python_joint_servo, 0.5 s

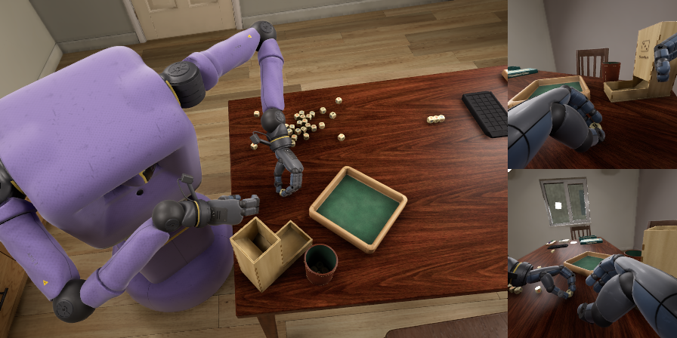R joints 73 4 -68 107 -141 55 -105, 456 197 845, -28 69 -67, 86 49 14, 31, tips 17 17 105, 26 63 106, 7 63 106. L joints 108 102 -121 138 -165 20 -74, 461 321 769, 29 -59 -76, -95 -25 -17, 9, tips 18 -26 106, 26 -50 107, 7 -50 107. Torso joints 147. Camera 878 -11 1574, -53 31 -79, 62 78 -10
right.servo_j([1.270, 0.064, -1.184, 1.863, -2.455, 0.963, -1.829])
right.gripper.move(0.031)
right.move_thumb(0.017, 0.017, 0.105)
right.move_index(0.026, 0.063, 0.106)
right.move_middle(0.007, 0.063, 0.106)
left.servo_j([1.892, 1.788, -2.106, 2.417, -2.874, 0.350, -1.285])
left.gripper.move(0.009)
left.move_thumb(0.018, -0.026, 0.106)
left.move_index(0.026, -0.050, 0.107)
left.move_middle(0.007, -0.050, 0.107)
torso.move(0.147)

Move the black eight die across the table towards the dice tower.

right.servo_j([1.270, 0.064, -1.184, 1.862, -2.454, 0.963, -1.830])
left.servo_j([1.884, 1.782, -2.099, 2.415, -2.865, 0.356, -1.292])
left.gripper.move(0.018)
left.move_thumb(0.017, -0.020, 0.106)
left.move_index(0.026, -0.056, 0.107)
left.move_middle(0.007, -0.056, 0.107)
